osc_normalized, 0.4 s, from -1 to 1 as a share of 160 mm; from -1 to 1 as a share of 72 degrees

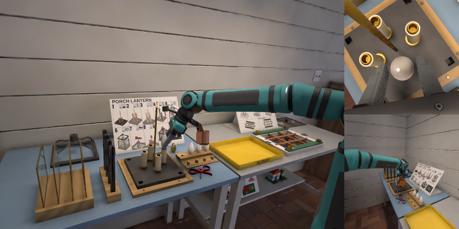R 692 177 147, 30 39 -87, 80 -60 1, 41. Base. Camera 77 728 555, 69 -65 -31, -67 -74 7

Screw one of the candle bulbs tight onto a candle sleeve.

[0.007, -0.003, -0.006, 0.003, 0.001, 0.632, 0.26, 0.000, 0.000, 0.000]
